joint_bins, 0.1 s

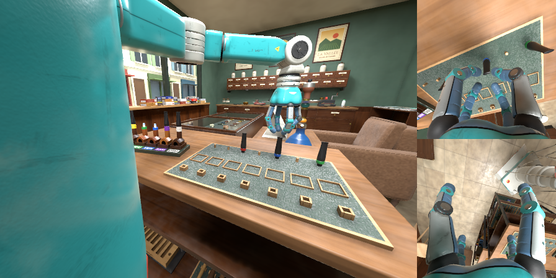R joints 89 83 -53 121 118 -105 -26, 341 -299 1128, 0 0 -100, 0 100 0, 126, tips 0 -73 123, 72 0 123, 0 72 123, -72 0 123. L joints 86 60 -80 76 -81 85 -3, 552 328 968, 0 0 -100, 80 -60 0, 29, tips 0 21 123, 21 0 123, 0 -21 123, -21 0 123. Torso joints 426. Base. Head 58 16. Camera 126 79 1065, 50 82 -28, 85 -53 0

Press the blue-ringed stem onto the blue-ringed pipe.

128 128 128 128 128 128 128 255 128 128 128 128 128 128 128 128 128 128 128 128 126 127 128 128 127 126 128 58 128 128 128 128 128 128 128 128 128 128 128 128 128 128 128 128 128 128
